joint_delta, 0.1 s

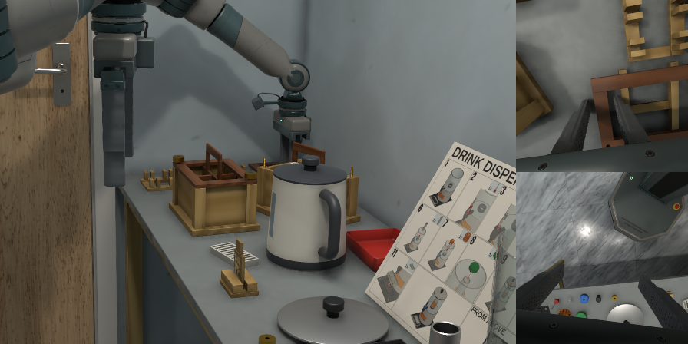R joints 82 43 -76 139 -87 100 -105, 405 -176 309, 0 0 -100, -35 94 0, 128. L joints 46 80 -83 63 102 -54 14, 399 787 18, 0 0 -100, -57 82 0, 42. Torso joints 778. Base. Camera 860 -1141 597, -26 93 -27, 96 28 3

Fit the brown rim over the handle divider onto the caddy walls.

L500499500497501499498460 B500500500
